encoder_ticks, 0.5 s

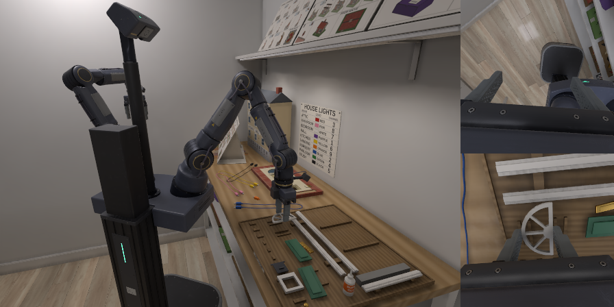R joints 50 19 -54 113 31 39 -67, 28 -558 944, -1 0 -100, -81 -58 1, 49. L joints -6 -9 -4 99 -21 91 2, 321 310 1231, 0 0 -100, 0 -100 0, 110. Torso joints 588. Base. Camera -807 -671 1471, 89 34 -32, 34 -94 -3
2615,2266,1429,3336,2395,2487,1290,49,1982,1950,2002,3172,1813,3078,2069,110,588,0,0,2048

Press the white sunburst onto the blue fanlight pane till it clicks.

2291,2278,1352,3379,2323,2446,1581,39,1982,1950,2002,3172,1813,3077,2068,110,588,0,0,2048
